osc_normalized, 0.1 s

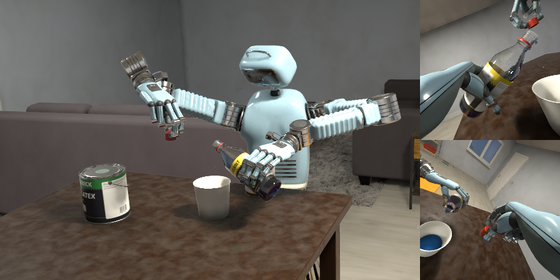R 662 -242 1178, 0 0 -100, 70 72 0, 25, tips 17 71 127, 26 112 127, 6 113 127, -9 65 58, -22 62 51. L 657 -10 1030, 28 -41 -87, -88 26 -40, 68, tips 16 -43 129, 24 -125 127, 6 -129 128, -12 -131 123, -28 -132 106. Camera 2078 236 1531, -94 -24 -25, -23 97 -7

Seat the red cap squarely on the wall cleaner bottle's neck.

[0.000, 0.000, 0.000, 0.000, 0.000, 0.000, 0.81, 0.000, 0.000, 0.000, 0.000, 0.000, 0.000, 0.000, 0.000, 0.000, 0.000, 0.000, 0.000, 0.000, 0.000, 0.000, -0.024, -0.014, 0.009, -0.086, 0.054, -0.006, 0.02, 0.000, 0.000, 0.000, 0.000, 0.000, 0.000, 0.000, 0.000, 0.000, 0.000, 0.000, 0.000, 0.000, 0.000, 0.000]
